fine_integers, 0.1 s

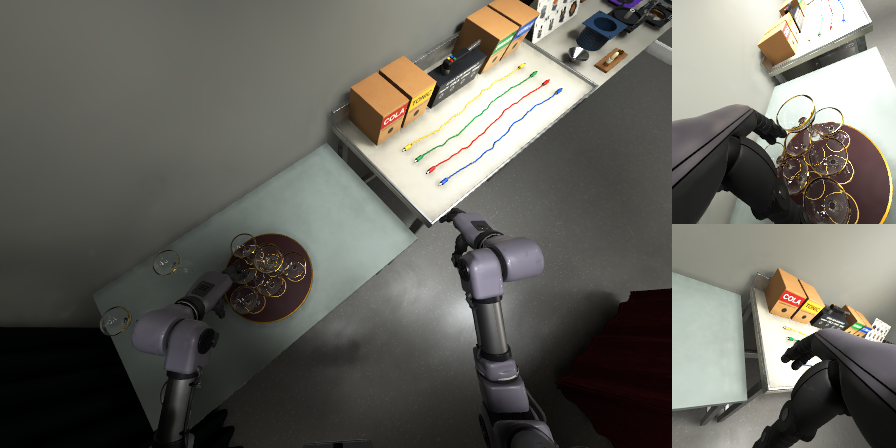R 420 -320 339, 0 0 -100, 100 0 0, 96, tips 15 -8 124, 26 102 125, 5 103 125, -11 40 66, -27 38 60. L 317 273 276, 0 0 -100, -93 37 0, 96, tips 15 12 123, 26 -104 125, 5 -106 125, -11 -40 66, -27 -38 59. Base. Head -3 69. Camera 216 -3 1011, 36 -2 -93, -5 -100 0
42030,-31963,33869,-22200,-22196,-73,9575,1487,-845,12413,2556,10183,12496,500,10278,12549,-1132,4034,6614,-2703,3758,5992,31735,27348,27566,-17607,25993,-15,9600,1472,1217,12298,2573,-10362,12505,500,-10591,12542,-1130,-4003,6582,-2704,-3756,5911,0,0,0,-536,11985

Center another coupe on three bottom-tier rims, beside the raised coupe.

42045,-31987,33881,-22214,-22204,-64,9600,1490,-859,12448,2589,10215,12554,500,10260,12551,-1124,4043,6615,-2708,3680,5941,29719,28959,26866,-19592,24531,-12,9600,1484,1225,12326,2565,-10569,12485,500,-10609,12540,-1138,-4014,6550,-2733,-3749,5921,-1,4,0,-547,11986
